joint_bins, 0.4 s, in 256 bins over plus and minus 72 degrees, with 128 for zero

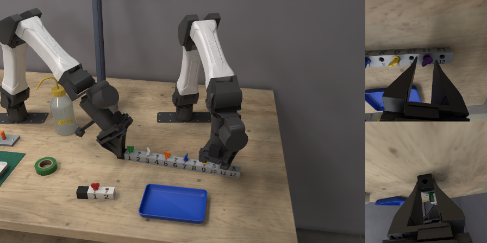R joints 58 21 109 14 80 -14, 279 92 20, 15 59 -79, -97 25 0, 25. L joints -14 18 101 60 90 -43, 358 406 44, 1 1 -100, 48 88 1, 32. Camera 1117 256 710, -82 3 -57, 3 100 1

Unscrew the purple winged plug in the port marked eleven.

128 128 128 128 128 128 49 132 118 141 125 128 60 110
